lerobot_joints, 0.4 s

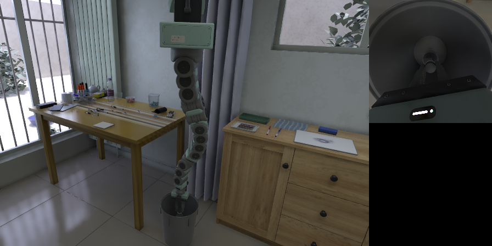R joints -82 -6 9 12 33 -11 -107, 236 9 234, 0 0 -100, -26 -97 0, 30. Torso joints 153. Base. Camera -1047 -15 1333, 94 1 -34, 2 -100 4
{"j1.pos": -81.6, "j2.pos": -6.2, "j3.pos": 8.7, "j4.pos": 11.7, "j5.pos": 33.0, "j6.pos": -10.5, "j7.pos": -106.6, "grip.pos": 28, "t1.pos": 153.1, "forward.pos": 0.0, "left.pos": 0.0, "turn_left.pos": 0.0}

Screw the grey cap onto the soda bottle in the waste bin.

{"j1.pos": -59.2, "j2.pos": -4.3, "j3.pos": 6.8, "j4.pos": 10.8, "j5.pos": 25.5, "j6.pos": -11.0, "j7.pos": -71.7, "grip.pos": 0, "t1.pos": 152.3, "forward.pos": 0.1, "left.pos": 0.0, "turn_left.pos": 0.0}
